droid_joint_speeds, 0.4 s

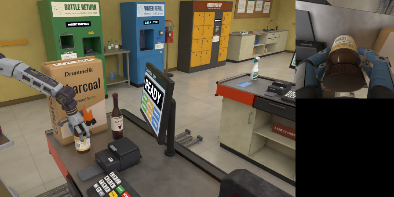R joints -37 39 82 11 52 -145, 797 437 994, 2 20 -98, -100 7 0, 63, tips 19 -41 146, 18 38 146, -18 40 146, -18 -42 146. Torso joints 411. Base. Camera 1778 -121 1628, -61 70 -37, 75 66 -1

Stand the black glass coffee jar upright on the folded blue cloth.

[0.19, -0.45, 0.60, 0.03, -0.16, -0.01, 0.62, 0.000, 0.000, 0.000, 0.000, 0.000, 0.000, 0.000, 0.000, 0.000, 0.000, 0.000, 0.000, 0.000, 0.000, 0.000, 0.000]
